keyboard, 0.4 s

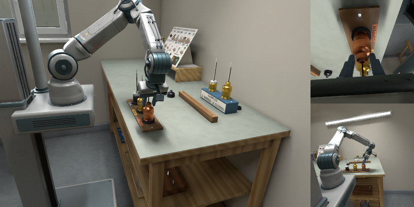R -20 334 792, -17 86 48, -94 1 -34, 34. Base. Camera 432, 1 39 92, 100 -2 0

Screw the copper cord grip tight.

> d1 r1 q51 z5
